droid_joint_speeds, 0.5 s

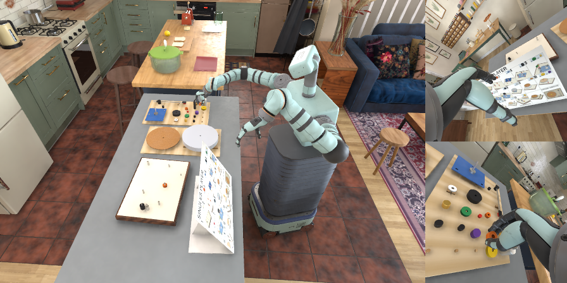R joints 62 70 -44 97 84 -113 119, 579 -391 98, 0 0 -100, 67 -74 0, 16, tips 13 25 105, 20 52 105, 5 55 105. L joints 114 89 -62 99 129 -118 87, 495 332 392, 0 0 -100, -98 -20 0, 81, tips 13 10 103, 18 -89 104, 3 -90 105. Torso joints 211. Base. Camera 798 1057 1089, -15 -72 -68, -98 20 1

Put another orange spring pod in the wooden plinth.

[0.33, -0.36, -0.01, -0.61, -0.16, 0.10, -0.46, 0.99, 0.000, 0.000, 0.000, 0.000, 0.000, 0.000, 0.000, 0.000, 0.000, 0.00, 0.00, 0.00, 0.01, 0.01, 0.00, 0.01, 0.00, 0.000, 0.000, 0.000, 0.000, 0.000, 0.000, 0.000, 0.000, 0.000, 0.000, 0.000, 0.000, 0.000]
